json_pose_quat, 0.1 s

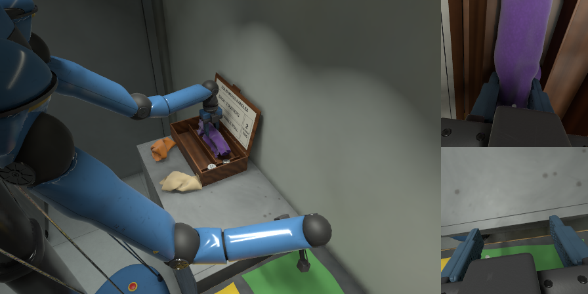R 547 -301 126, 0 56 -83, 100 -3 -2, 94. L 655 288 94, 1 0 -100, -100 5 -1, 40. Base. Camera 171 -632 880, 38 66 -65, 87 -50 0
{"right": {"position": [0.547, -0.301, 0.126], "rotation": [0.213, -0.689, -0.662, -0.203], "gripper": 0.094}, "left": {"position": [0.655, 0.288, 0.094], "rotation": [0.001, -0.690, 0.724, -0.005], "gripper": 0.040}, "base": [0.000, 0.000, 0.000]}

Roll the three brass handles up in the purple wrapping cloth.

{"right": {"position": [0.546, -0.301, 0.126], "rotation": [0.213, -0.689, -0.662, -0.204]}, "left": {"position": [0.649, 0.288, 0.086], "rotation": [0.003, -0.690, 0.724, -0.005], "gripper": 0.031}}
